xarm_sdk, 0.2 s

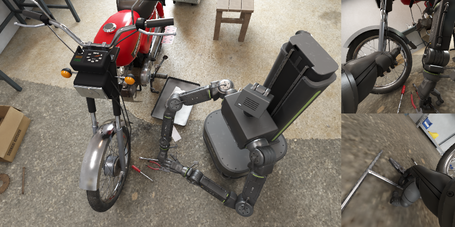R 537 -73 1, 0 0 -100, 62 79 0, 14, tips 14 21 91, 14 59 91, 5 37 63, -8 34 53, -19 34 48. L 503 7 211, 34 -60 -73, -64 42 -65, 0, tips 54 -80 67, 20 -67 88, 4 -71 93, -11 -65 89, -27 -58 76. Base. Camera 521 394 1551, -8 -47 -88, -95 31 -7
right.set_servo_cartesian([536.9, -73.4, 0.9, -179.9, -0.1, 141.8])
right.set_gripper_position(147)
right.move_thumb(14.1, 21.2, 90.6)
right.move_index(14.0, 58.9, 91.2)
right.move_middle(5.2, 36.6, 63.0)
right.move_ring(-8.1, 33.9, 53.2)
right.move_little(-18.5, 33.6, 47.9)
left.set_servo_cartesian([503.0, 6.8, 210.6, -138.3, -13.7, -135.5])
left.set_gripper_position(0)
left.move_thumb(53.8, -80.3, 67.1)
left.move_index(19.7, -67.3, 87.9)
left.move_middle(3.9, -70.6, 93.3)
left.move_ring(-10.8, -65.4, 89.0)
left.move_little(-26.7, -57.7, 76.4)
base.move(0.0, 0.0, 0.0)

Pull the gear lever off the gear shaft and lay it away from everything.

right.set_servo_cartesian([537.0, -73.4, 1.1, -179.8, -0.2, 141.8])
right.set_gripper_position(148)
right.move_thumb(14.0, 20.5, 90.6)
right.move_index(14.3, 58.5, 91.0)
right.move_middle(4.7, 36.9, 63.1)
right.move_ring(-8.1, 34.0, 55.6)
right.move_little(-17.6, 32.6, 50.1)
left.set_servo_cartesian([503.0, 6.8, 210.7, -138.3, -13.7, -135.6])
left.move_thumb(54.4, -80.4, 67.5)
left.move_index(19.7, -67.5, 87.9)
left.move_middle(3.9, -70.9, 93.5)
left.move_ring(-10.7, -65.5, 89.1)
left.move_little(-26.7, -57.8, 76.5)
